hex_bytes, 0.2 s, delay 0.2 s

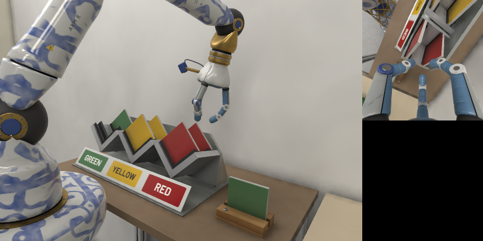R 66 149 720, -22 97 6, 60 9 79, 36, tips 0 -26 146, 22 13 146, -23 13 146. Base. Camera 381, 0 22 97, 100 -2 0

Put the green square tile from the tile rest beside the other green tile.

5C376D82E79289D7FBBF0800800800800800800800800800800800800
